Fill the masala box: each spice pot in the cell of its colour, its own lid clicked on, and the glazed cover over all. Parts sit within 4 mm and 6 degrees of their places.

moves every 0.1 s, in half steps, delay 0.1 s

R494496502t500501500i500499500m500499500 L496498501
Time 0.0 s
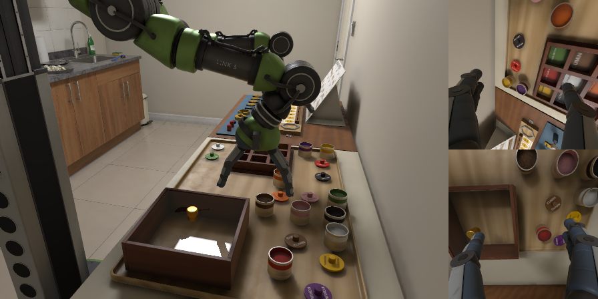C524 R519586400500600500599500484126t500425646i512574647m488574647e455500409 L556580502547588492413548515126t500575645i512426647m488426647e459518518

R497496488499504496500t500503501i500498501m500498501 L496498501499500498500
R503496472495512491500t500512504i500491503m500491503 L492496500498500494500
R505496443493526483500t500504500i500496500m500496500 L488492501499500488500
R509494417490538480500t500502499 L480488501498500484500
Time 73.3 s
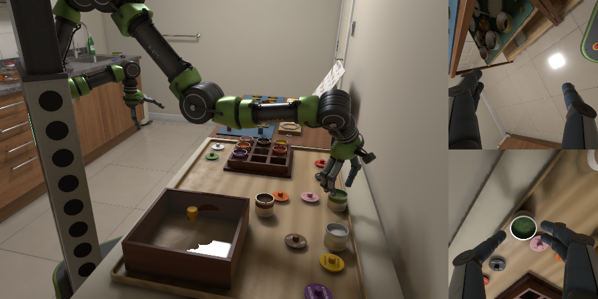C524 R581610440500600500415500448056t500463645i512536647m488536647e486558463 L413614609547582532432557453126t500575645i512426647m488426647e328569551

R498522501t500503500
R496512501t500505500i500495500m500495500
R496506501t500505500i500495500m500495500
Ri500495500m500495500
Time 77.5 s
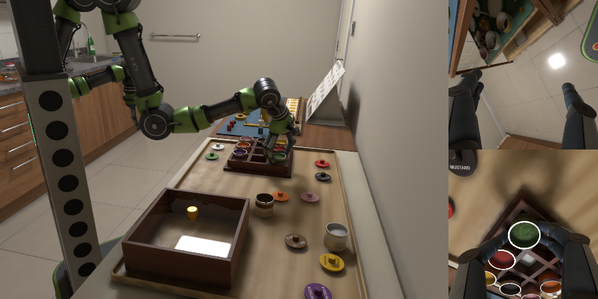C524 R548612495500600500415500448042t500471645i512530647m488529646e450579486 L413614609547582532432557453126t500575645i512426647m488426647e328569551

Rt500512497i500489498m500490498
Rt500504499i500496499m500497499
Rt500499500i500501500m500501500
Rt500498500i500502500m500502500
Rt500497500i500503500m500503500
Ri500503500m500503500
hold
Rt500499500
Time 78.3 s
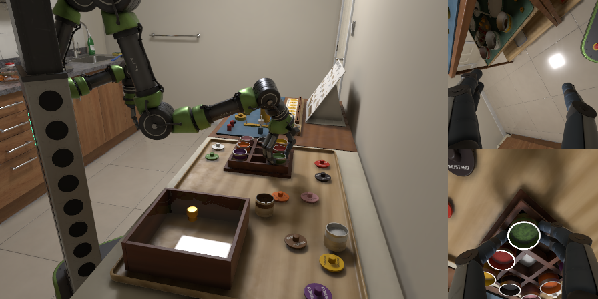C524 R548613495500600500415500448049t500467645i512533647m488533646e450579486 L413614609547582532432557453126t500575645i512426647m488426647e328569551

hold
R498496501t500499500
R498492501
R498476501t500499500
R499460496
R504446476
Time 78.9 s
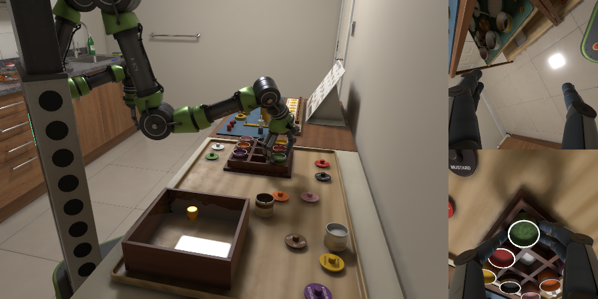C524 R548611495500600500415500448051t500466645i512534647m488533646e450579486 L413614609547582532432557453126t500575645i512426647m488426647e328569551

R509442452t500496501i500503500m500504500
R516452416
R522464388t500495500i500504500m500504500
R527478368i500504500m500503500
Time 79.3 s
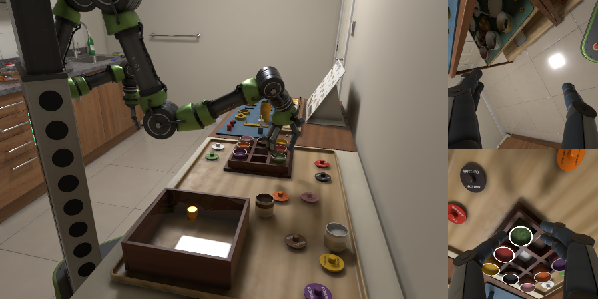C524 R550603487500600500415500448056t500463646i512536646m488536646e454578484 L413614609547582532432557453126t500575645i512426647m488426647e328569551

R526484359i500503500
R526488357t500499500
R526490357
R526490357499498498500
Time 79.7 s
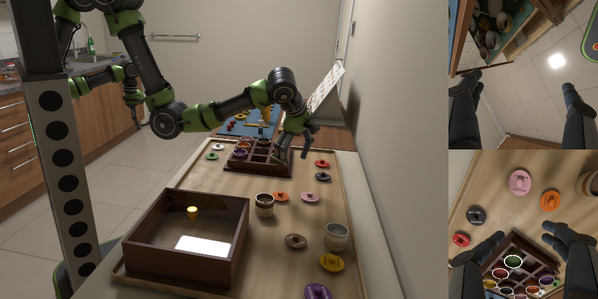C524 R555600464500600500415500448061t500460645i512539646m488538646e461575477 L413614609547582532432557453126t500575645i512426647m488426647e328569551

R528490357
R528490357
R526490359
R526490359
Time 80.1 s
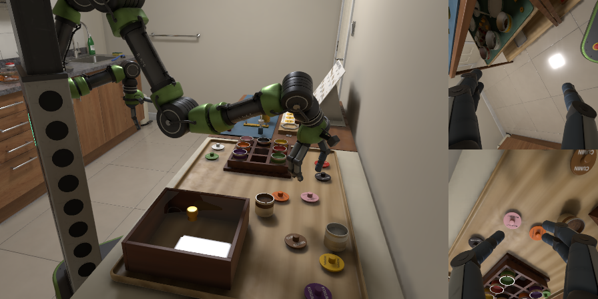C524 R560599440500600501415501447062t500460645i512539646m488538646e469570467 L413614608547582532432557453126t500575645i512426647m488426647e328569551

R526490359
R526492359
R525496364
R522504379
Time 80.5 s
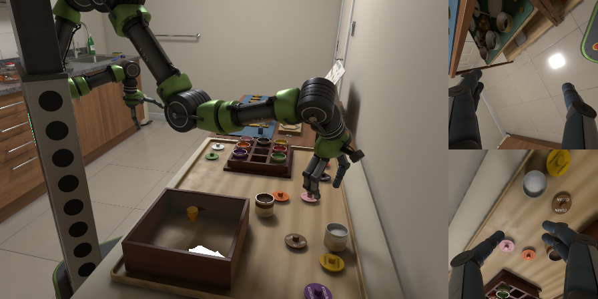C524 R565598416500600501415500447062t500460645i512539646m488538646e478561455 L413614608547582532432557453126t500575645i512426647m488426647e328569551

R518514403
R509526437
R504532470
R499528490
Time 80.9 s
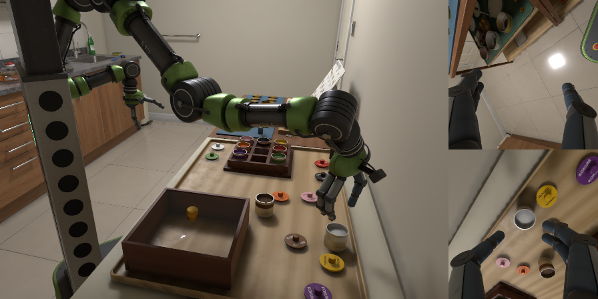C524 R568601401500600501415500447062t500460645i512539646m488538646e484550444 L413614608547582532432557453126t500575645i512426647m488426647e328569551

R498518501
R498508501
hold
R498500501
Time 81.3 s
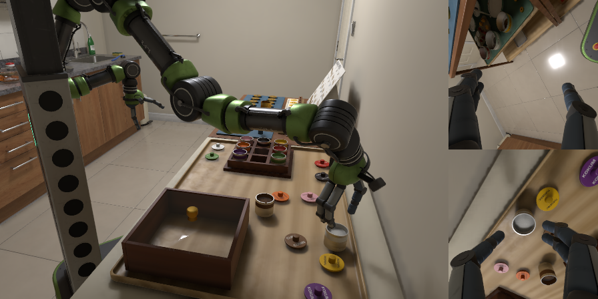C524 R568605400500600500415500447062t500460645i512539646m488538646e484550443 L413614609547582532432557453126t500575645i512426647m488426647e328569551

hold
hold
R499510502t500503500i500498500m500498500
R498522501t500507500i500495500m500495500
R498538501t500502500i500498500m500498500
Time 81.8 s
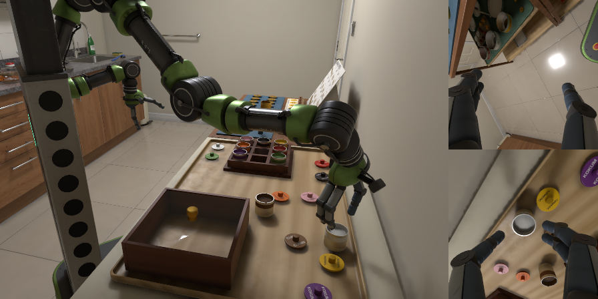C524 R568606400500600500415500447060t500461645i512538646m488538646e484550443 L413614608547582532432557453126t500575645i512426647m488426647e328569551

R498544501t500507499i500494499m500494499
R498542501t500502500i500498500m500499500
R498534501t500507499i500495500m500495500
R496522501t500504501i500496501m500496501
